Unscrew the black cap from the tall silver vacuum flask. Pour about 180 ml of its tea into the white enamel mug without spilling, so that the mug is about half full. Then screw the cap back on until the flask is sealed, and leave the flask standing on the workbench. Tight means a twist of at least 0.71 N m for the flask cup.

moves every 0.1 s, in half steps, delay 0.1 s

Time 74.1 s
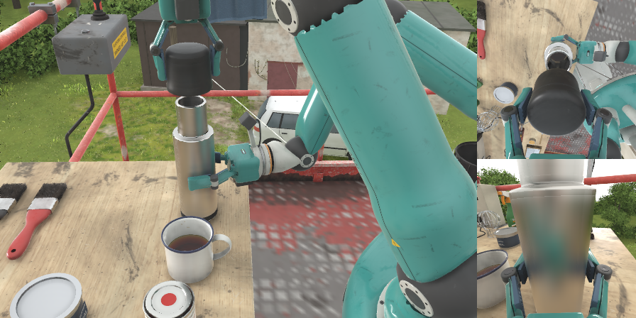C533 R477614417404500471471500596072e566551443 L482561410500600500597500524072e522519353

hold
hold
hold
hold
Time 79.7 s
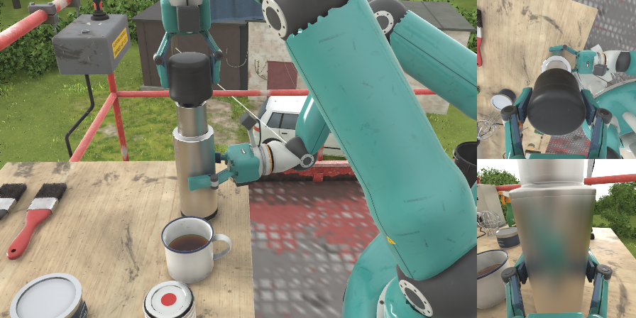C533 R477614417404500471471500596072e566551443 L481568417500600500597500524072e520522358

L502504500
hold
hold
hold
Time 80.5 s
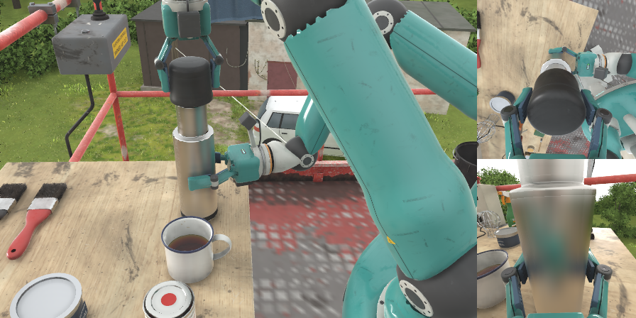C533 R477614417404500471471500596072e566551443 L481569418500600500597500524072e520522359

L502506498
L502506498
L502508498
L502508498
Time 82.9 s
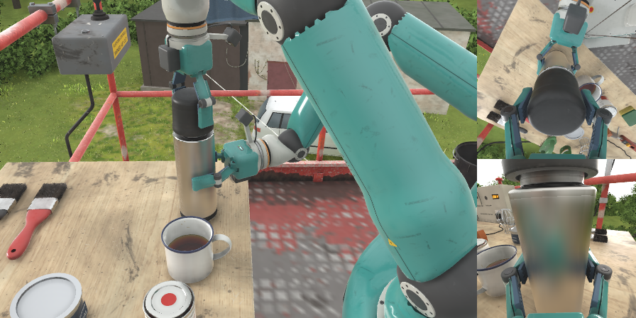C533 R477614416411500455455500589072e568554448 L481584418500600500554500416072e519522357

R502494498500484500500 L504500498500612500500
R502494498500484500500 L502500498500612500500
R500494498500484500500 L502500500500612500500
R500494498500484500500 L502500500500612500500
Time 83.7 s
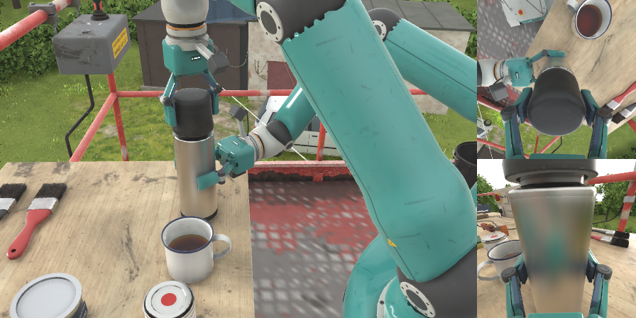C533 R478614416423500436436500577072e568558451 L481584418500600500412500453072e519522357

R500494498500486502500 L502500500500614500500
R500494498500486500500 L502500500500612500500
R502494496500484500500 L502500498500612500500
R502494496500484500500 L504500498500612500500
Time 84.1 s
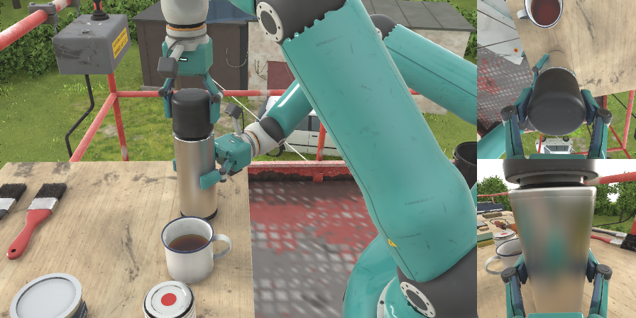C533 R478614415430500428428500570072e567561452 L481584418500600500406500533072e519522357

R502494496500484500500 L502500500500612500500
R500494498500486500500 L502500500500612500500
R500496498500486500500 L502500500500610500500
R502496498500488500500 L504500498500596500500
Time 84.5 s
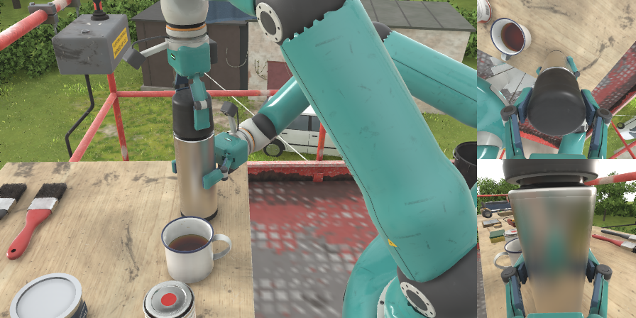C533 R478614415439500421421500561072e565565452 L481584418500600500460500592072e519523357

R502496498500490500500 L504500498500578500500
R502496498500492500500 L502500500500562500500
R500496498500492500500 L502500500500552500500
L502500500502542500500
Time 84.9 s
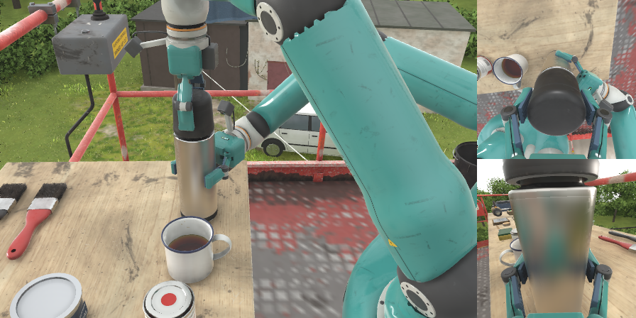C533 R479614415445500416416500555072e564567452 L481584418500600499519501598072e519523357

R500496498500492500500 L502500498502534500500
L502500498500526500500
L502500500500520500500
L504500500500518500500
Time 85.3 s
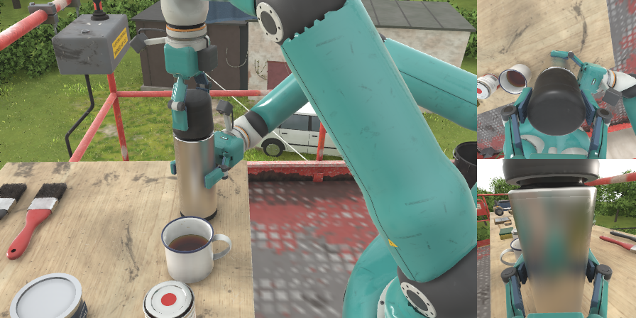C533 R478614415446500416416500554072e564568452 L481584418500600500540500592072e519523357

R502494498500500500500 L502496498500498500500
hold
hold
R500494500
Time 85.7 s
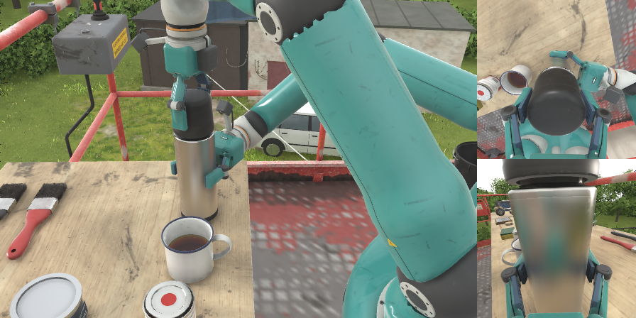C533 R479614415447500415415500553072e564568452 L481584418500600499542500591072e519523357

hold
hold
L500498498500496500524
hold
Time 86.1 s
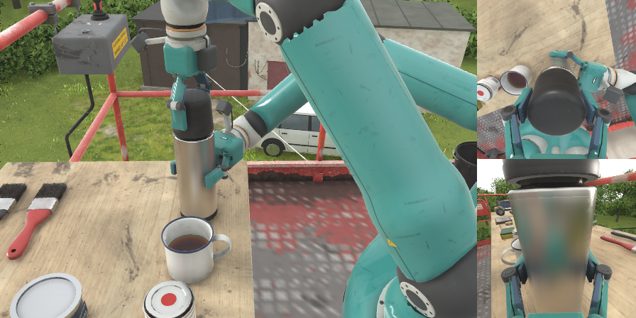C533 R478614415447500415415500553072e564568452 L481584418500600500542500591072e519523357

hold
hold
hold
hold
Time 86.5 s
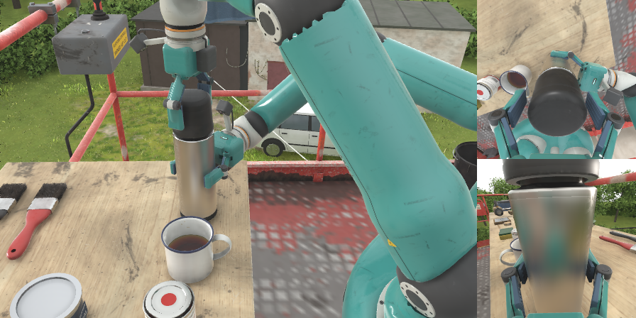C533 R478614415446500416416500554072e564568452 L480584418500600500540500592095e519523357

L504496500
R502496498 L504486500
R502500498500500500524 L502472498
L502452498
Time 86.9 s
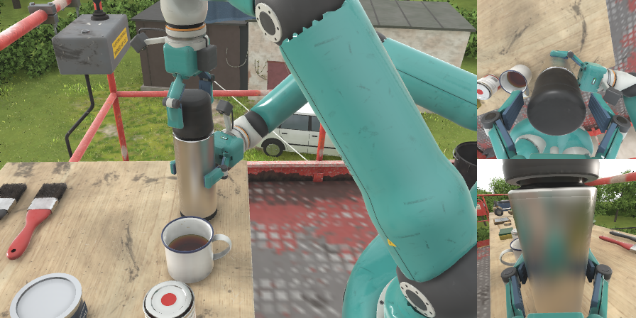C533 R478614415446500416416500554072e564568452 L481584418500600499540501592096e519523357

L502434498
L507428493
L516432486
L527440473
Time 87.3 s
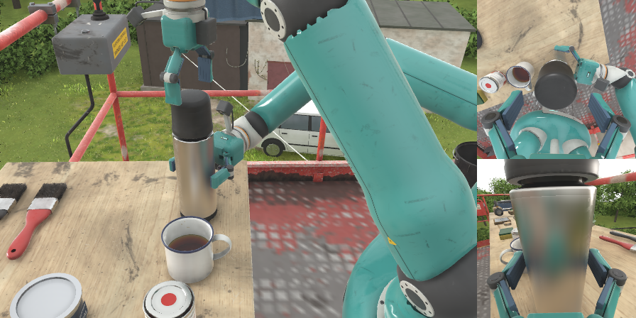C533 R478615415446500416416500554096e564568452 L481572417500600500540500592096e520522357

L538448462
R505494507 L536460464
R510492515 L527472473
R519488530 L516486486
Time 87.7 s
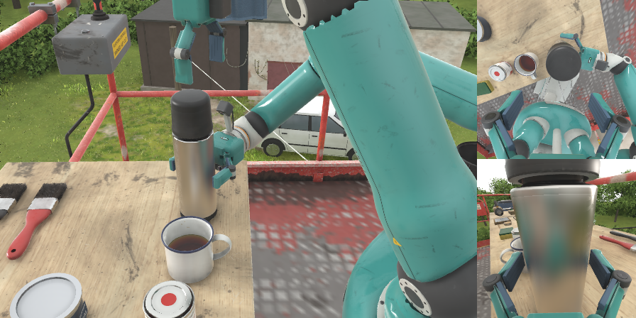C533 R479614415446500416416500554096e564568452 L487561411500600500540500592096e525517351

R528484541 L507494495
R533482550
R534482554
R532482554
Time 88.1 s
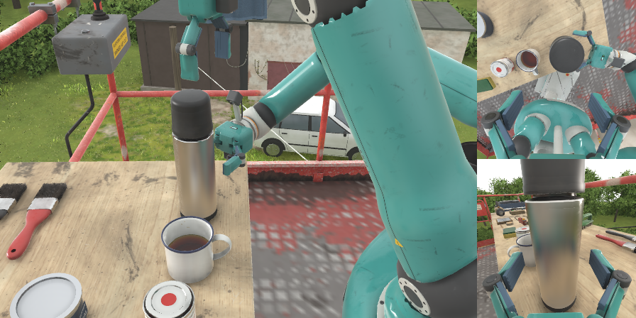C533 R484612424446500416416500554096e569565457 L489559409500600500540500592096e526516349

R531480550
R526484539
R517488526
R509492513
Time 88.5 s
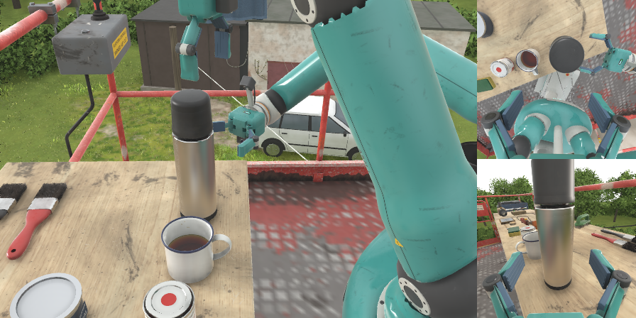C533 R491609434446500416416500554096e574563462 L489559409500600499540500592096e526516349

R504496504
hold
hold
hold
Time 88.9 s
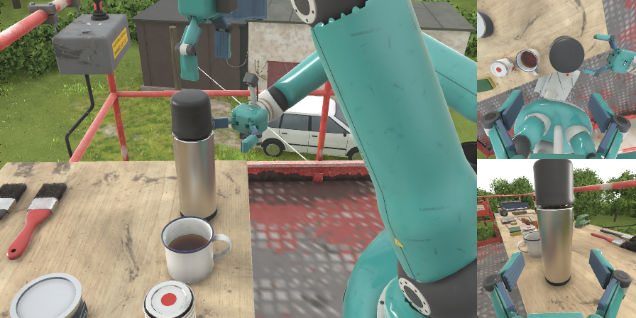C533 R492608436446500416416500554096e575563463 L489559409500600499540500592096e526516349

hold
hold
hold
hold
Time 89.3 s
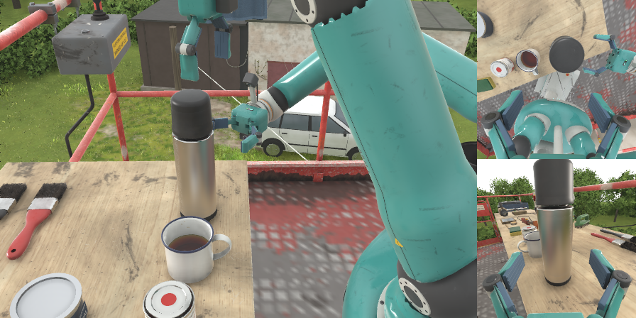C533 R492608436446500416416500554096e575563463 L489559409500600499540500592096e526516349

hold
hold
hold
hold
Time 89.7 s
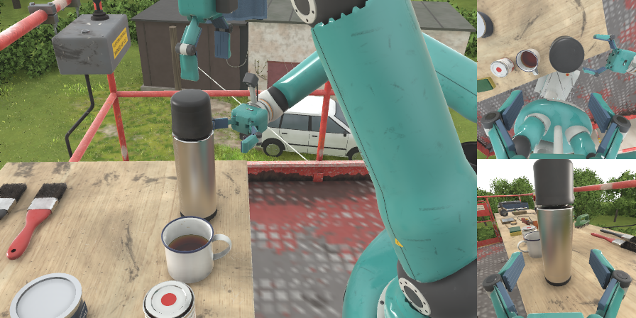C533 R492608436446500416416500554096e575563463 L489559409500600499540500592096e526516349

hold
hold
hold
hold
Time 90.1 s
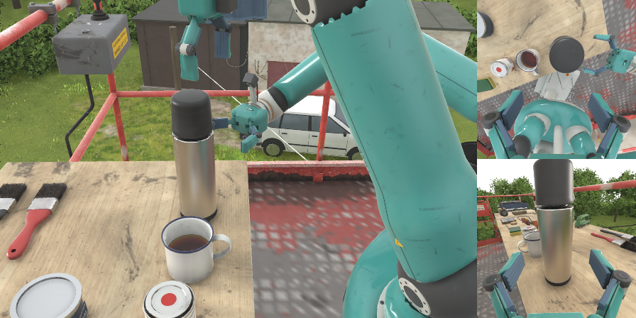C533 R492608436446500416416500554096e575563463 L489559409500600499540500592096e526516349

hold
hold
hold
hold
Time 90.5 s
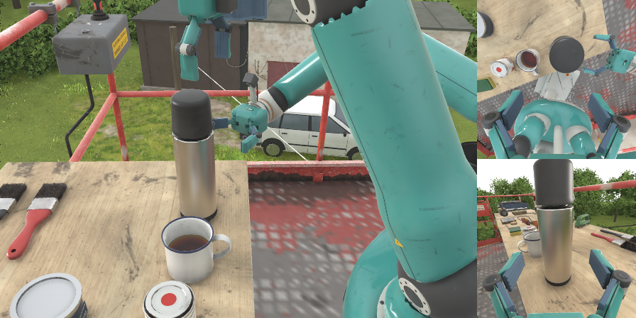C533 R492608436446500416416500554096e575563463 L489559409500600499540500592096e526516349

done
